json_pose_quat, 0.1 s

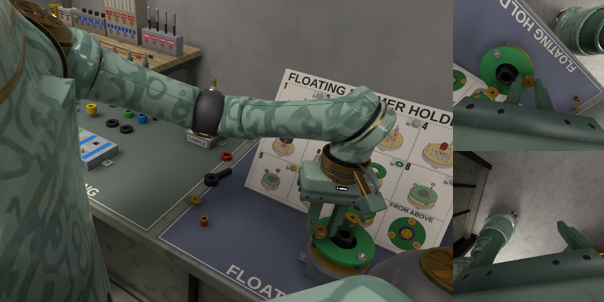R 320 -477 224, 0 0 -100, 0 -100 0, 110. L 492 93 116, 0 0 -100, -97 26 0, 25. Base. Camera 221 -260 526, 21 81 -55, 98 -19 8
{"right": {"position": [0.320, -0.477, 0.224], "rotation": [0.000, 1.000, 0.000, 0.000], "gripper": 0.110}, "left": {"position": [0.492, 0.093, 0.116], "rotation": [0.001, 0.609, -0.793, -0.001], "gripper": 0.025}, "base": [0.000, 0.000, 0.000]}

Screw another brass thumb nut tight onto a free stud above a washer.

{"left": {"position": [0.493, 0.093, 0.117], "gripper": 0.039}}
